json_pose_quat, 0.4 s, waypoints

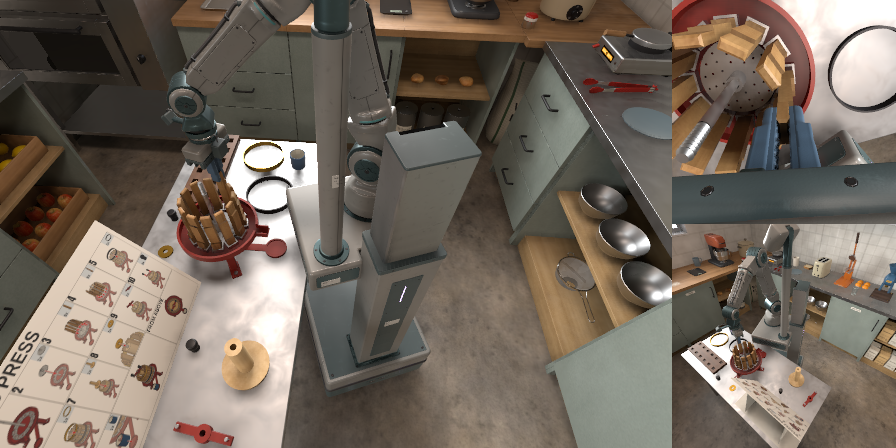R 160 383 232, 0 0 -100, 81 -58 0, 8. Base. Camera -516 276 840, 58 -18 -80, -28 -96 1
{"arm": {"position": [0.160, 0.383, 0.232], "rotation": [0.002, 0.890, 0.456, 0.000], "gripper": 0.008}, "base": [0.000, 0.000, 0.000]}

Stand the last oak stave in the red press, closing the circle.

{"arm": {"position": [0.159, 0.383, 0.230], "rotation": [0.000, 0.890, 0.456, 0.000], "gripper": 0.000}, "base": [0.000, 0.000, -0.001]}
